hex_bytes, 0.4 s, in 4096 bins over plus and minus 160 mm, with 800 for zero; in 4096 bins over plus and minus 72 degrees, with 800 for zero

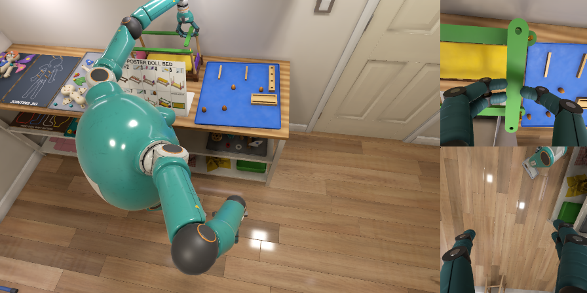R 8 960 204, 0 100 1, -3 -1 100, 126, tips 0 -75 146, 12 74 147, -12 74 147. L -219 776 1192, 2 100 0, 99 -2 -14, 18, tips 0 18 129, 12 -17 130, -12 -17 130. Base. Camera 1024, -5 86 51, 100 5 0

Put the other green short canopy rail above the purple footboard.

8008008008008008000008008008008008008008008008007D88FF84E7EC803801F8F800800800800800800800800800800800800
